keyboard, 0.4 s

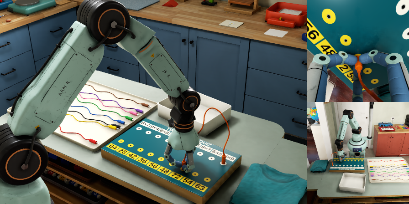R 78 821 1036, 1 100 1, 99 0 -13, 7, tips 0 -10 133, 11 5 134, -11 6 133. Base. Camera 1669, -1 49 87, 100 2 0

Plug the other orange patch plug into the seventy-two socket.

> r7 z9
